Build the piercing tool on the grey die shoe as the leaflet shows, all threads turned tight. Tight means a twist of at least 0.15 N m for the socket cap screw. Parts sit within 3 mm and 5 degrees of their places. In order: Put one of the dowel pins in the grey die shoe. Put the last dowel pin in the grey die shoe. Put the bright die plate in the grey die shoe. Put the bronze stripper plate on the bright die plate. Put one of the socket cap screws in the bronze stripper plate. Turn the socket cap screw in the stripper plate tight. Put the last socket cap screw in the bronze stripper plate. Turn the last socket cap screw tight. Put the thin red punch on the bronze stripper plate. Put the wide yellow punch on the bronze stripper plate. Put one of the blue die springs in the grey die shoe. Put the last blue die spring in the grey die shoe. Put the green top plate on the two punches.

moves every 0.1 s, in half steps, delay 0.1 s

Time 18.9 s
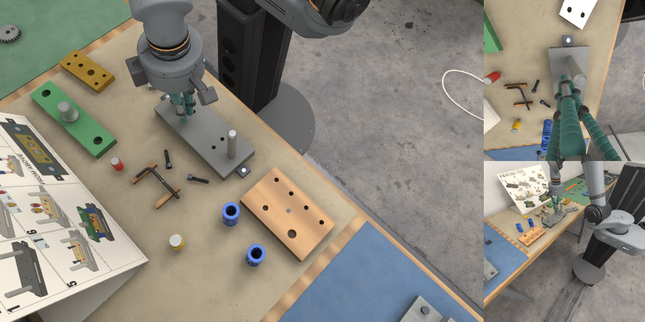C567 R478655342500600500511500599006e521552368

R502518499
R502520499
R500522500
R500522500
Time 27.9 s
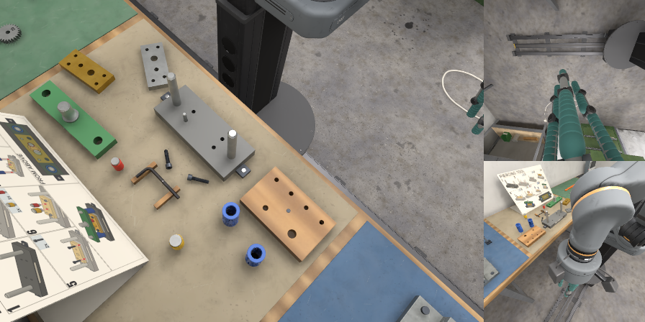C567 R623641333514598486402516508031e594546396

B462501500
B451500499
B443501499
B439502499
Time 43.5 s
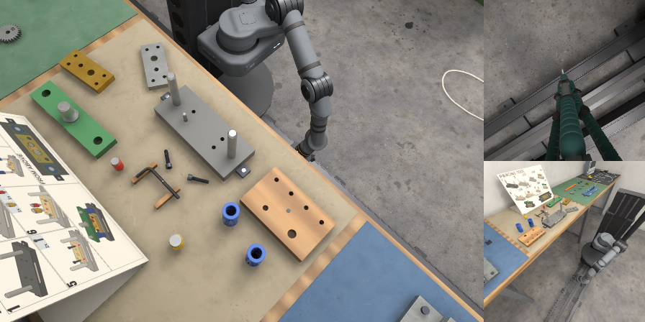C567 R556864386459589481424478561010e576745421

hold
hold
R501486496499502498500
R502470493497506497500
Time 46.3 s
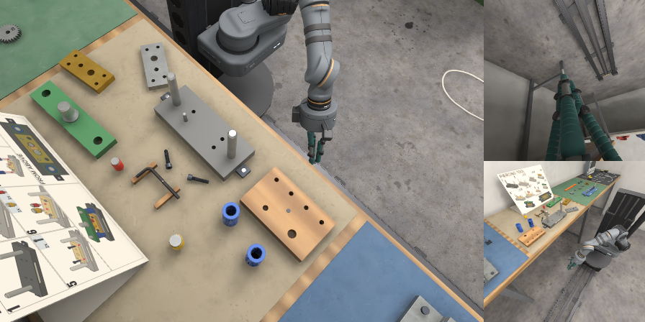C567 R568742355512590457568524569010e551660443

R504474492
R499492498
hold
hold
hold
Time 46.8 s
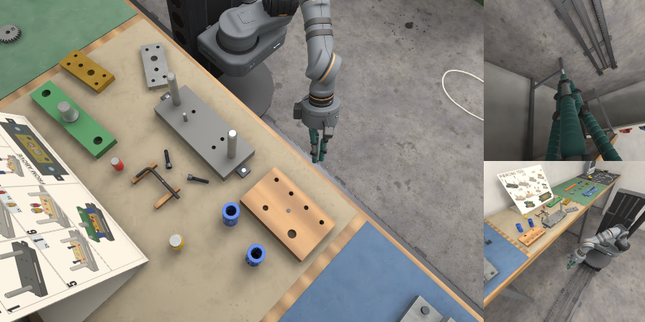C567 R569738354513589457570523568010e550659443

R500498500
R500492500e500492500
R499484498e499482498
R499476498e499476498
R500472500e500472500
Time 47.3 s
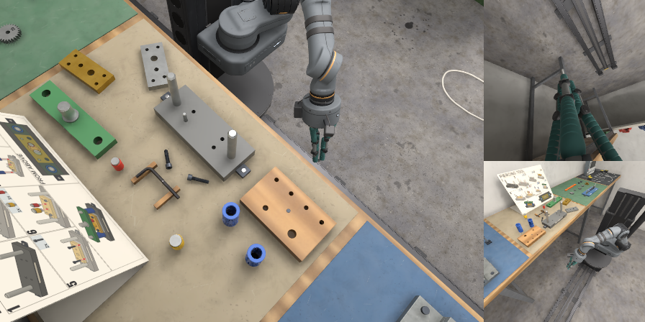C567 R569735354513589457570523568010e550656443

R501466502e500466500
R500460500e500458500
R500454500e500454500
R500450500e500452500
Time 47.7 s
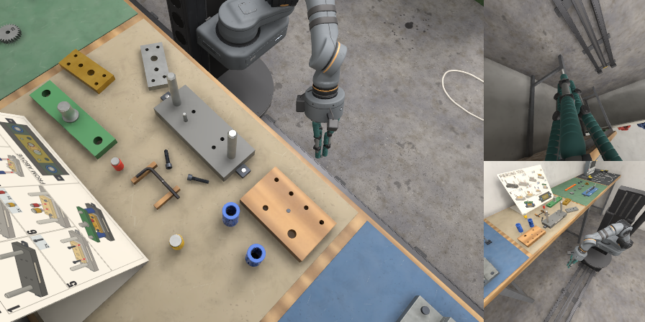C567 R569726354513589457570523568010e550647443

R500444500e501450502
R500448500e500452500
R500454500e500456500
R500458500e500458500
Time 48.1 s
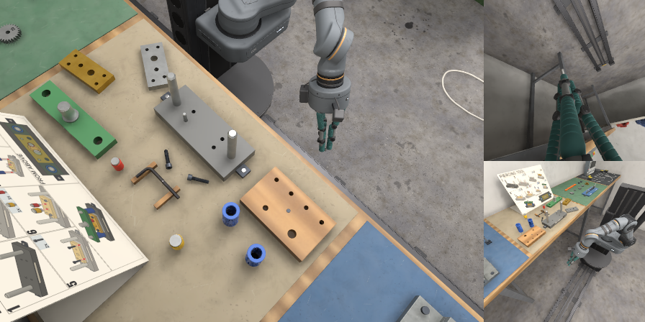C567 R569714354513589457570523568010e551636443

R500460500e500458500
R500458500e500458500
R500458500e500458500
R500460500e500458500
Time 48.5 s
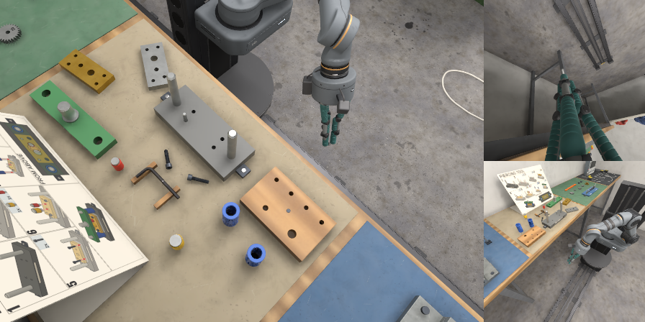C567 R568705354513589457570523568010e550627443

R500458500e500458500
R500460500e500460500
R500460500e500460500
R502458499e500460500
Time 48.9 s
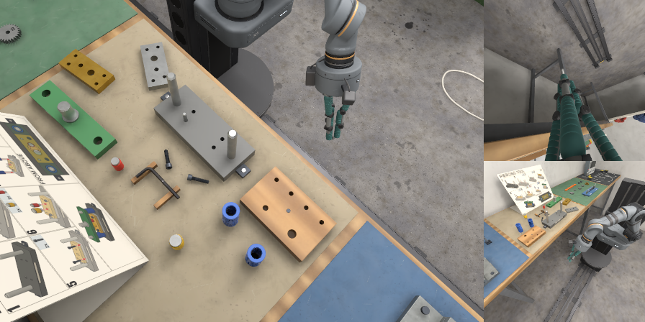C567 R568696354513589457570523568010e551618443

R500458500e500458500
R500460500e500458500
R500458500e500456500
R500454500e500456500
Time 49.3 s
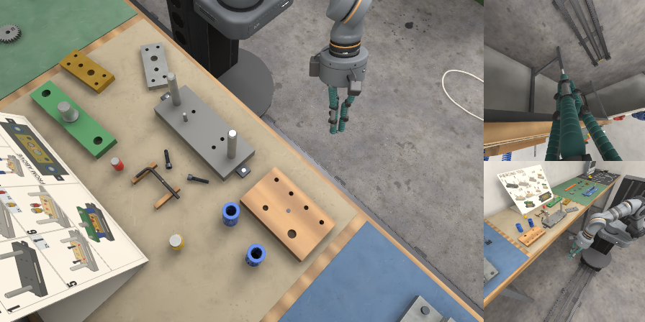C567 R569687354513589457570523568010e551609443

R500456500e500456500
R500456500e500456500
R500456500e500456500
R500458500e500458500
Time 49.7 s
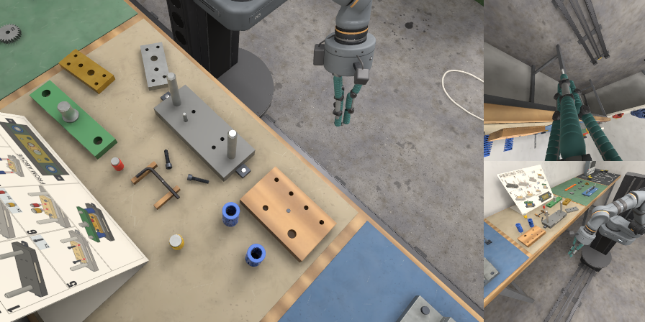C567 R569677354513589457570523568010e551599443

R500458500e500458500
R500460500e500458500
R500460500e500458500
R500458500e500458500
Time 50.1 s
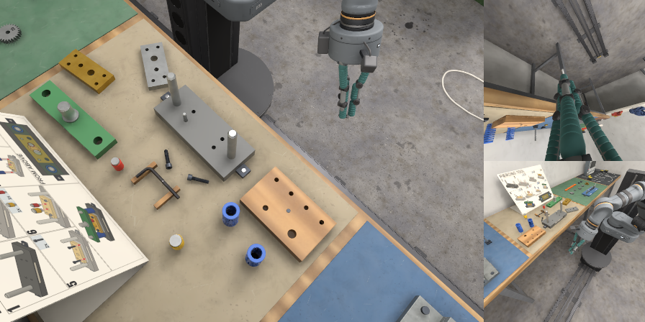C567 R569668354513589457570523568010e551590443

R500458500e500458500
R500458500e500458500
R500458500e500458500
R500458500e500458500
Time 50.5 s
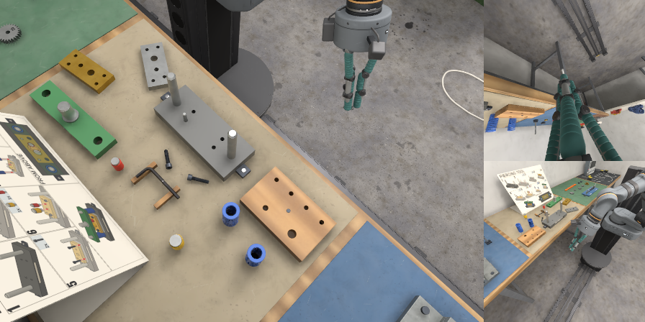C567 R569659354513589457570523568010e551581443

R500458500e500458500
R500460500e500458500
R500458500e500458500
R500458500e500458500
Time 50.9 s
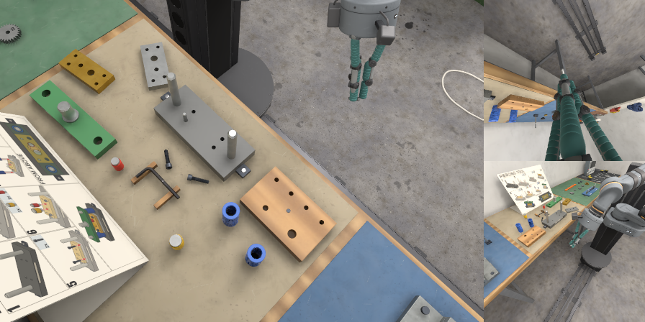C567 R569650354513589457570523568010e551571443

R500458500e500458500
R500462500e500460500
R500466500e500462500
R500474500e499466498
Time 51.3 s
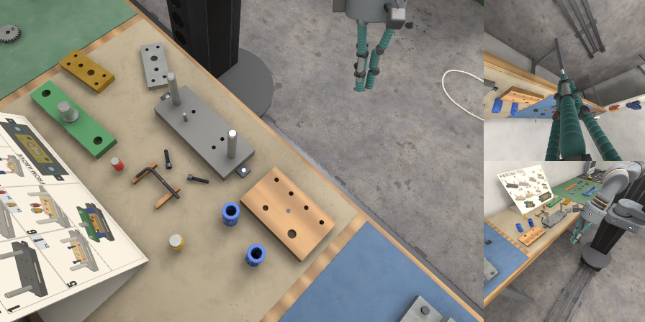C567 R569641354513589457570523568010e551563443

R500480500e500476500
R500486500e500486500
hold
hold
